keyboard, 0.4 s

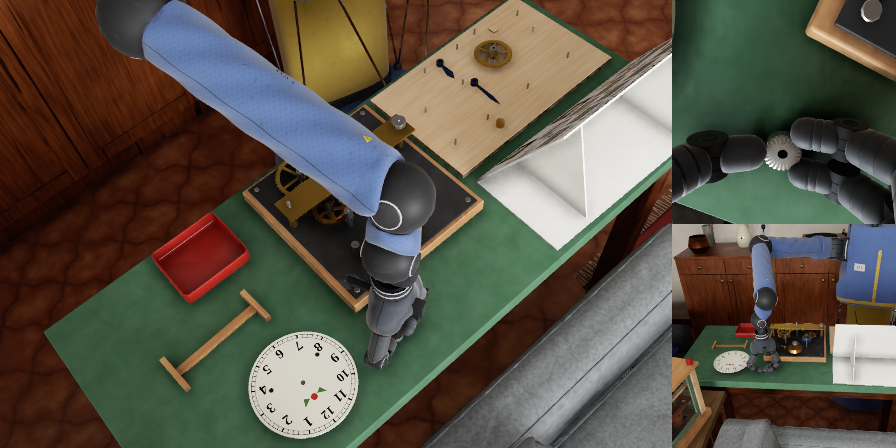R -11 1106 483, 0 100 0, 46 0 89, 14, tips 0 -23 158, 15 14 160, -15 14 161. Camera 1929, -8 84 53, 100 10 0

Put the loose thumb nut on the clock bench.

> z5 thumb 0 -7 2 index 0 5 1 middle 0 7 2
